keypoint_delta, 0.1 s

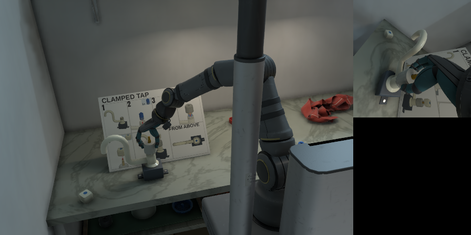R -134 605 959, 3 100 2, -98 2 22, 38, tips 13 13 104, 20 63 105, 5 64 105. Base. Camera 742, -3 46 89, 100 6 0

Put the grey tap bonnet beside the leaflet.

R503499501476501530511499466t501515498i499491499m500490498 B500500500
